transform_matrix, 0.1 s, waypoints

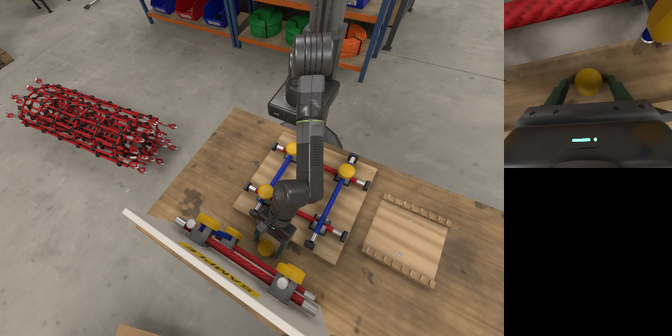R 762 240 19, 54 -6 -84, -11 -99 0, 76. Base. Camera 887 381 817, -37 -37 -85, -54 83 -12
matrix: 0.833 -0.111 0.542 0.762 -0.092 -0.994 -0.061 0.240 0.546 0.001 -0.838 0.019; gripper: 0.076
base: 0.000 0.000 0.000

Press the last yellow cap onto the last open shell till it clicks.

matrix: 0.831 -0.104 0.546 0.761 -0.087 -0.995 -0.058 0.240 0.549 0.001 -0.836 0.017; gripper: 0.036
